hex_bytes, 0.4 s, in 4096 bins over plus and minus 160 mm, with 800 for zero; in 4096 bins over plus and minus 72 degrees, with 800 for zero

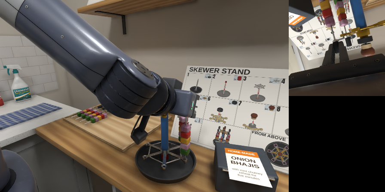R 98 153 387, 56 42 71, -78 0 62, 13. Base. Camera 1272, -1 30 95, 100 5 0

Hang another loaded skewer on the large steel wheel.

8267FD816800800800EFC800800800
